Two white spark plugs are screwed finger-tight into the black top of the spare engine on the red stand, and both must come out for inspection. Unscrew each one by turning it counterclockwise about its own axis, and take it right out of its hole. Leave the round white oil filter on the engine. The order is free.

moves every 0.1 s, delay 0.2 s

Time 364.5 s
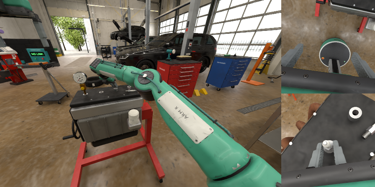C529 R450575419525582552590500456016e508536331 L400504338500600500594501533110e401485252

R501498497500486500500e522485508
R501497497500478500500
R501496496499470500500
R502496495499464500500e550487514
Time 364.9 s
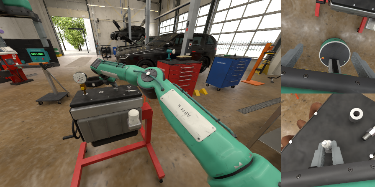C529 R450575419520582554594500465016e514533333 L400504338500600500594501533110e401485252

R502496495499460500500e549493513
R503496495500460500500
R503495495500460500500
R503495495500460499500
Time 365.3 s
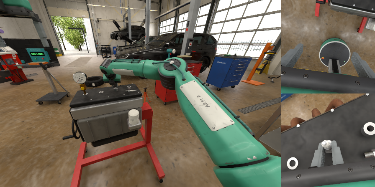C529 R450575418491582557599500514016e535526338 L400504338500600499594501533110e401485251

R504495496500459499500e525524512 L501498497
R504495496500459500500e515527511
R505495497500460500500e504529509 L501499497
R504495497500460500500e489529507
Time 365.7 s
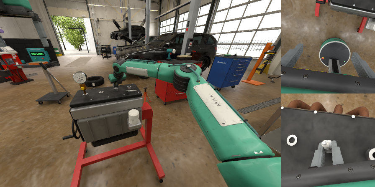C529 R450575418461582542574500568016e550533344 L400504338500600499594501533110e401485251

R504496498500462500500e476524503
R503497499500466501500
R503498499501473501500
R503498499501482501500
